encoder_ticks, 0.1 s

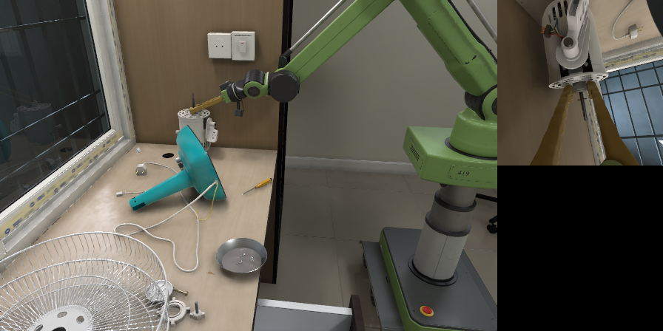R joints 89 45 135 -22 28 26, 26 -1008 190, -16 -89 -44, 98 -18 1, 28. Torso joints 198. Camera 1252 -644 606, -88 -12 -46, -13 99 0
3055,2562,3581,1801,2368,2340,28,198

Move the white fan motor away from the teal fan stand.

3055,2569,3591,1800,2366,2341,0,199
